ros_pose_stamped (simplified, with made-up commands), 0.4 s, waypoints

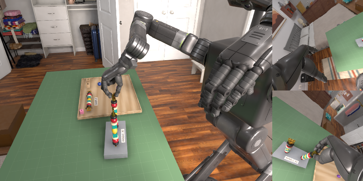R 456 -238 215, -1 0 -100, 91 -41 -1, 10, tips 15 33 124, 23 58 126, 6 58 125, -10 43 56, -22 42 51. L 363 219 438, 0 0 -100, -100 0 0, 96, tips 15 12 123, 21 -106 124, 4 -106 125, -13 -107 122, -28 -104 102. Base. Camera 665 437 643, -37 -78 -51, -91 43 0
right_pose: {position: {x: 0.4565, y: -0.2379, z: 0.2146}, orientation: {x: -0.839, y: -0.545, z: 0.003, w: 0.002}}
right_gripper: {position: 0.0095}
right_thumb: {thumb_x: 0.0149, thumb_y: 0.0333, thumb_z: 0.1244}
right_index: {index_x: 0.0230, index_y: 0.0578, index_z: 0.1261}
right_middle: {middle_x: 0.0062, middle_y: 0.0579, middle_z: 0.1251}
right_ring: {ring_x: -0.0098, ring_y: 0.0430, ring_z: 0.0562}
right_little: {little_x: -0.0219, little_y: 0.0416, little_z: 0.0508}
left_pose: {position: {x: 0.3632, y: 0.2188, z: 0.4385}, orientation: {x: 0.707, y: -0.707, z: -0.002, w: 0.002}}
left_gripper: {position: 0.0960}
left_thumb: {thumb_x: 0.0151, thumb_y: 0.0120, thumb_z: 0.1231}
left_index: {index_x: 0.0211, index_y: -0.1057, index_z: 0.1242}
left_middle: {middle_x: 0.0040, middle_y: -0.1062, middle_z: 0.1253}
left_ring: {ring_x: -0.0125, ring_y: -0.1069, ring_z: 0.1215}
left_little: {little_x: -0.0281, little_y: -0.1044, little_z: 0.1022}
base: {forward: 0.0000, left: 0.0000, turn_left: 0.000}

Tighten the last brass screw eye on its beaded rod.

right_pose: {position: {x: 0.4542, y: -0.2387, z: 0.2147}, orientation: {x: -0.546, y: -0.838, z: 0.003, w: 0.002}}
right_gripper: {position: 0.0345}
right_thumb: {thumb_x: 0.0149, thumb_y: 0.0221, thumb_z: 0.1244}
right_index: {index_x: 0.0235, index_y: 0.0717, index_z: 0.1252}
right_middle: {middle_x: 0.0062, middle_y: 0.0709, middle_z: 0.1251}
right_ring: {ring_x: -0.0097, ring_y: 0.0406, ring_z: 0.0624}
right_little: {little_x: -0.0217, little_y: 0.0390, little_z: 0.0554}
left_pose: {position: {x: 0.3622, y: 0.2174, z: 0.4390}, orientation: {x: 0.707, y: -0.707, z: -0.002, w: 0.001}}
